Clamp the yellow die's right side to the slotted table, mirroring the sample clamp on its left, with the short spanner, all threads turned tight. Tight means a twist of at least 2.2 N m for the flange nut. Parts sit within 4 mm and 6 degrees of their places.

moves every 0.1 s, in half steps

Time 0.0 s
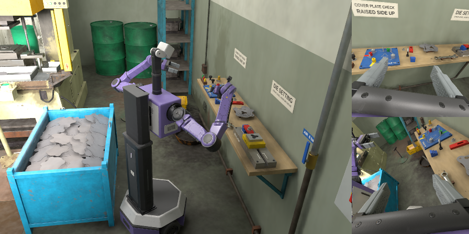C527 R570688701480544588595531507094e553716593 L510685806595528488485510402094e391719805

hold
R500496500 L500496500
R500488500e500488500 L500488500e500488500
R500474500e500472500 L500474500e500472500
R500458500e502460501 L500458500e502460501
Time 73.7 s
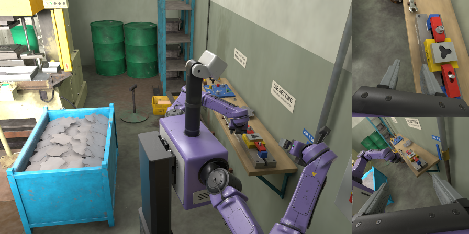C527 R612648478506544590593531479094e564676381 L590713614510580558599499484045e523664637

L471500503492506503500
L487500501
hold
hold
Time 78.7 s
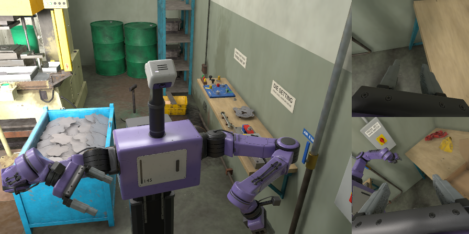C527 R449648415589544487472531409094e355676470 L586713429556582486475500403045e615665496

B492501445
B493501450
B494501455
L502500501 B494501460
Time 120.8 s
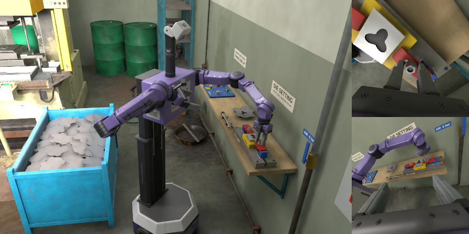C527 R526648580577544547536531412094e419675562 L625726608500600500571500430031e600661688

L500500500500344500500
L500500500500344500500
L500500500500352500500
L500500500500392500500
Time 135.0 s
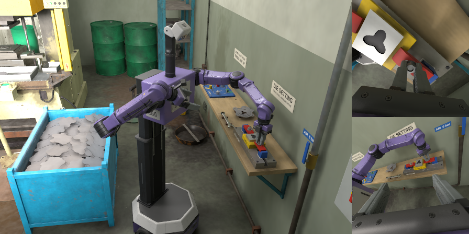C527 R526648580577544547536531412094e419675562 L625727608499600500551500414018e601661688

L502500501501648498500
L502500501501648498500
L502500501501648498500
L502500501501646498500
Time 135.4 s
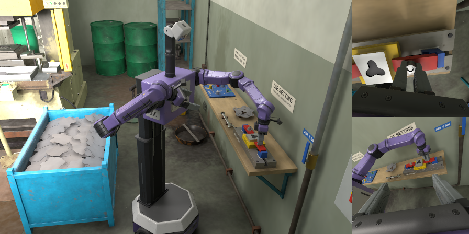C527 R526648580577544547536531412094e419676562 L625727608499600500471500404018e600660687

L502500501500646500500
L502500501500648500500
L502500501500648500500
L503500499501648498500
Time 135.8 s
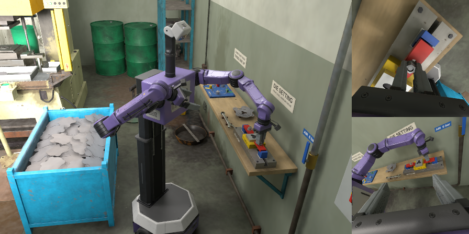C527 R526648580577544547536531412094e419675562 L625727608499600501410500456018e600659687

L503500499499648497500
L503500499498648499500
L502500501498640499500
L502500501500602500500
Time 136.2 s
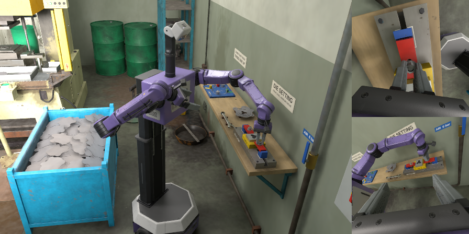C527 R526648580577544547536531412094e419676562 L625727608500600500406500534018e600658687

L502500501501552498500
L500500500501494498500
L500500500501454498500
L500500500500452500500
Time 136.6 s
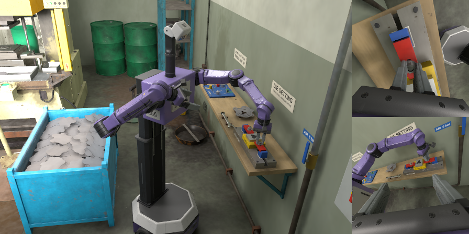C527 R526648580577544547536531412094e419675562 L625727608501600500406501534018e600658687

L500498500500468500500
L500494500
L500490500
L500488500
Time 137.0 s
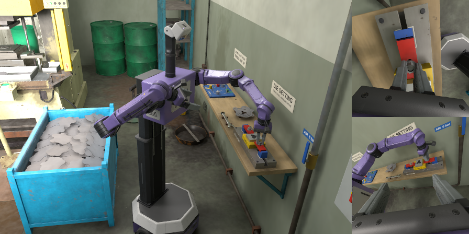C527 R526648580577544547536531412094e419676562 L625727608500600500403500525018e600658687

hold
hold
hold
L500488500500538500500
L500488500500574500500
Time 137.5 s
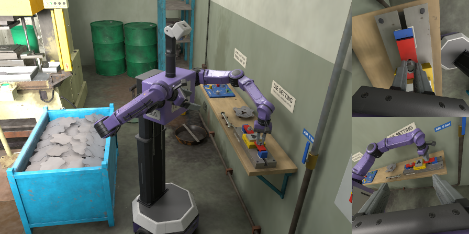C527 R527648580577544547536531412094e419675562 L625727608500600501404500528018e600658687

L499488502498590499500
L499488502498582499500
L499488502498572499500
L499488502501566498500
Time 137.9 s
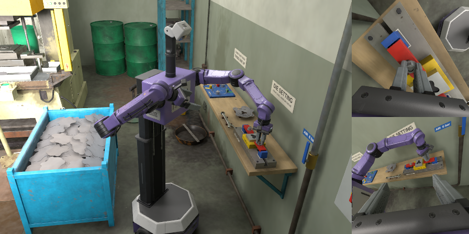C527 R527648579577544547536531412094e419675562 L625727608500600500427500569018e600657687

L499488502501562498500
L499488502500562500500
L499488502500562500500
L499488502500562500500
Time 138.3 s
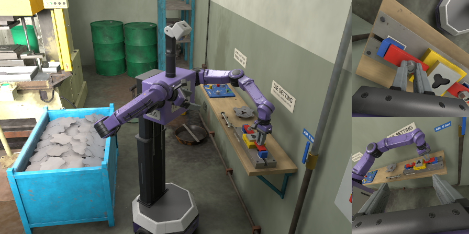C527 R527648579577544547536531412094e419675562 L625727608500600500456500590018e599657687

L499488502498562499500
L499488502498560499500
L497498503500490500500
hold
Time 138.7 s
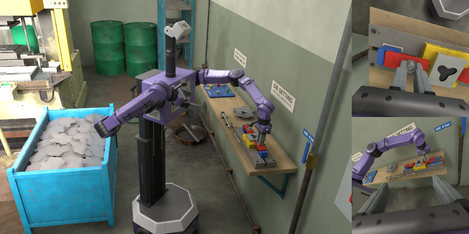C527 R526648579577544547536531412094e419675562 L625727608500600499480501598019e600657687

L497500503
hold
hold
L499498502500498500514
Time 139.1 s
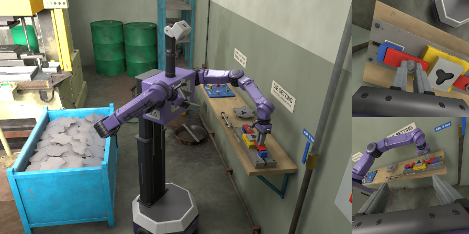C527 R526648580577544547536531412094e419675562 L625727608500600500468500595018e599657687

L498490504
L498472506501498503500
L495452513500494504514
L490446539498484510500
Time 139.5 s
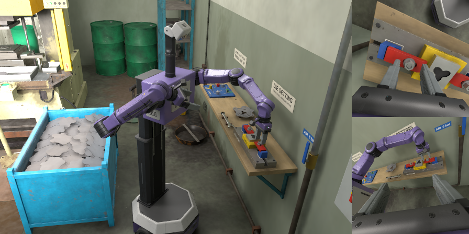C527 R526648580577544547536531412094e419676562 L625723609499600500467500594046e599655688

L483450569493474517500
L479464593489466521500
L475478604488462525500
L473490608485460526500
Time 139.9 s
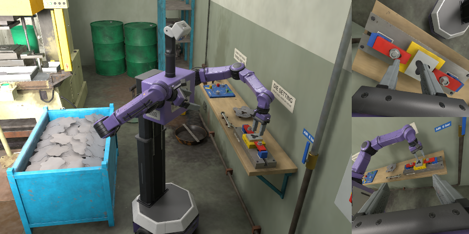C527 R526648580577544547536531412094e419676562 L622717621490599494452501588046e604652704

L473496608485460526500
L474498606483460526500
L475498604481460525500
L477498605481458525500
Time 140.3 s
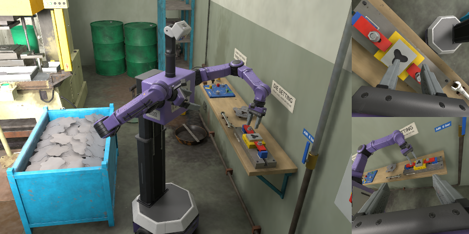C527 R526648580577544547536531412094e419676562 L618716638480596481433501574046e606655729

L477498605480458522500
L477498605478460521500
L477498605477460519500
L479500604475460518500
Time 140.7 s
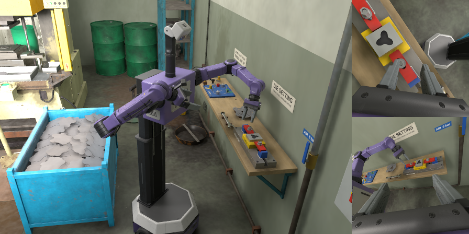C527 R526648580577544547536531412094e419676562 L615716655475590464418500557046e599661753

L480502602476460516500
L482508596477462514500
L483514588478466512500
L487518568484474508500
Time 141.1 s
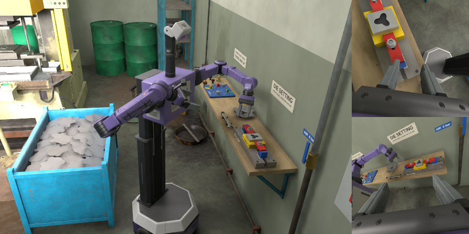C527 R526648580577544547536531412094e419676562 L612716671478582447408500538046e583669774

L491516548489480506500
L496510526
hold
hold
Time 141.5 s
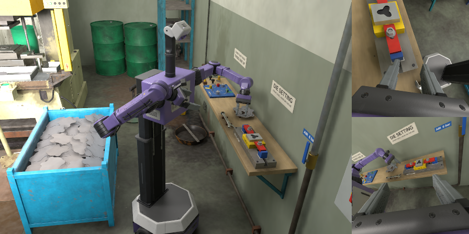C527 R526648580577544547536531412094e419675562 L611718677481578441405499530046e575672780

hold
hold
B496500502
L500500500498500499500 B484500508
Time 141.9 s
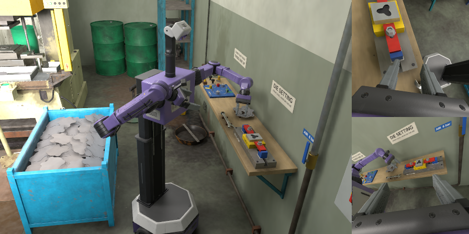C527 R526648580576544547536531412094e418675562 L610719678481579441404498530046e575672780

B470500515
B465499518
B472500515
B486500507
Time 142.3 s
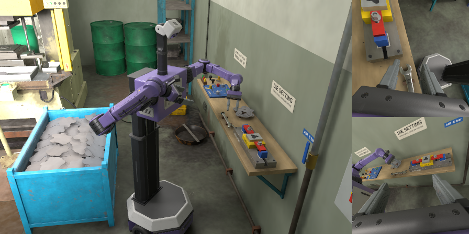C527 R517647591575544550541530414094e413675566 L598718692484578439403500525046e559672791

hold
hold
hold
hold
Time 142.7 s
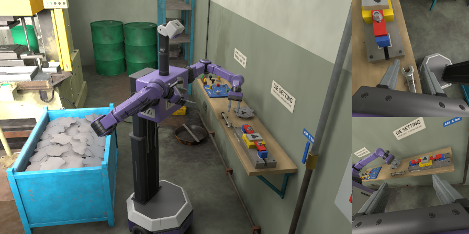C527 R521648589574544551540531414094e413676566 L600719690483578440403499525046e559672792

hold
hold
hold
hold
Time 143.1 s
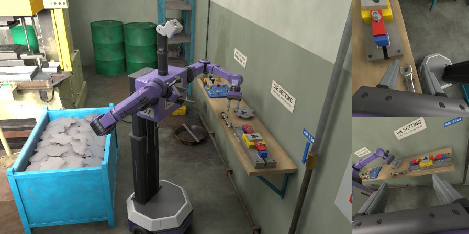C527 R520648589574544551540531414094e413676567 L599719691484578440403499525046e558672792

hold
hold
hold
hold
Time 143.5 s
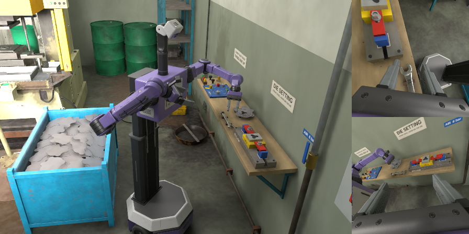C527 R519648590574544551540531414094e413675567 L599718691484578440403499525046e559672792

L499508508498496499500
L498516521498492499500
L492532546496482500500
L489546569493474501500
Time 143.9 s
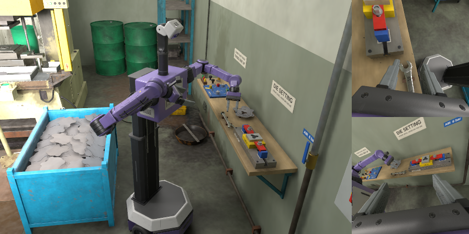C527 R520648589574544551540531414094e413675567 L599722695487577438402500519046e554674794

L485562589489464500500
L485570600489460500500
L484570602489460500500
L486566593491464501500
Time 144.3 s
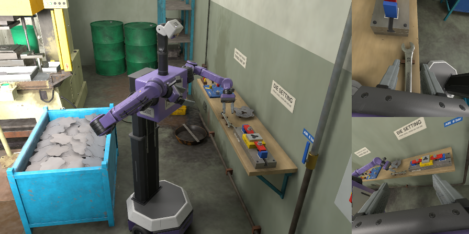C527 R519648590574544551540531414094e413675567 L596733711502573432400500498046e534679800

L488552573493472501500
L492538551496480500500
L497520529498488499500
L498510514
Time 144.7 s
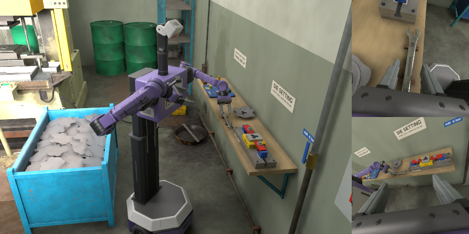C527 R519648590574544551540531414094e413675567 L595738719509571430401500487046e521681801

hold
L499502502500500500500
L500500500
hold
L502502496
L501504492
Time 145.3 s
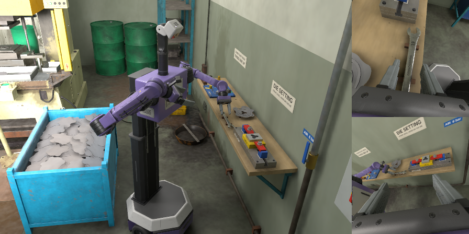C527 R519648589574544551540531414094e413675567 L595739720510571430401500486046e520681801

L503510482
L505518467
L506528459500502500500e544502498
L507534457e551498497
